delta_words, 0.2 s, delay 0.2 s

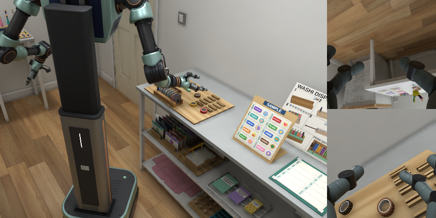R 250 794 1535, 89 19 42, 32 40 -86, 68, tips 0 -34 145, 12 71 147, -12 33 146. L -793 837 1557, -52 84 -15, 13 -9 -99, 68, tips 0 34 145, 12 -71 147, -12 -32 147. Base. Camera 943, 2 55 84, 100 -4 0

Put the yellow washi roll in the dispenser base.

R left 22 down 21 near 43 tipnear 24 ccw 25 tipright 11 open 1t500500500i500500500m500500500 L right 0 open 1m500500500 B500500500
